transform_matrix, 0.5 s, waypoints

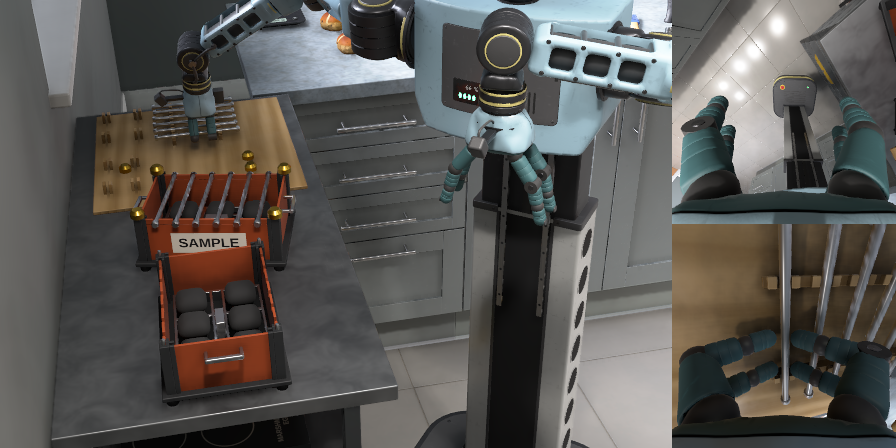R -51 -738 12, -17 -15 -97, -74 -63 22, 12, tips 19 -14 109, 19 14 109, -19 14 109, -19 -14 109. L 397 108 296, 0 0 -100, 0 -100 0, 112, tips 19 66 131, 19 -66 131, -19 -66 131, -19 66 131. Base. Camera 1498 511 960, -74 -44 -51, -49 87 -4
right matrix: 0.647 -0.744 -0.169 -0.051 -0.763 -0.630 -0.146 -0.738 0.001 0.223 -0.975 0.012; gripper: 0.012; thumb: 0.019 -0.014 0.109; index: 0.019 0.014 0.109; middle: -0.019 0.014 0.109; ring: -0.019 -0.014 0.109
left matrix: 1.000 0.001 -0.002 0.397 0.001 -1.000 0.001 0.108 -0.002 -0.001 -1.000 0.296; gripper: 0.112; thumb: 0.019 0.066 0.131; index: 0.019 -0.066 0.131; middle: -0.019 -0.066 0.131; ring: -0.019 0.066 0.131
base: 0.000 0.000 0.000

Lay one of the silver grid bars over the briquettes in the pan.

right matrix: 0.647 -0.744 -0.170 -0.052 -0.763 -0.630 -0.147 -0.738 0.002 0.224 -0.975 0.011; gripper: 0.002; thumb: 0.019 -0.009 0.109; index: 0.019 0.009 0.109; middle: -0.019 0.009 0.109; ring: -0.019 -0.009 0.109
left matrix: 1.000 0.001 -0.002 0.397 0.001 -1.000 0.000 0.108 -0.002 0.000 -1.000 0.296
